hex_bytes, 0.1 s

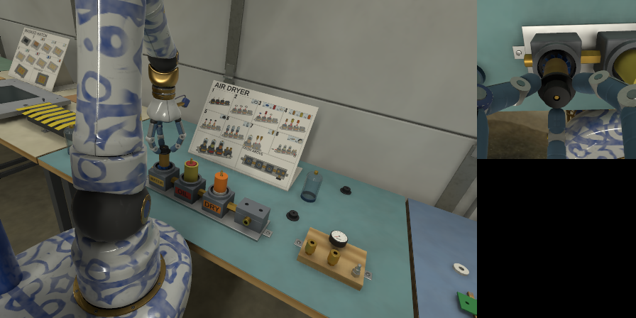R -172 371 695, 0 100 0, 50 0 -86, 35, tips 0 -25 147, 22 13 147, -22 13 146. Base. Camera 510, 6 48 87, 99 -13 0

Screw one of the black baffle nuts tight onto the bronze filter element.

8007FE7F77FE80155CC0A800800800800800800800800800800800800
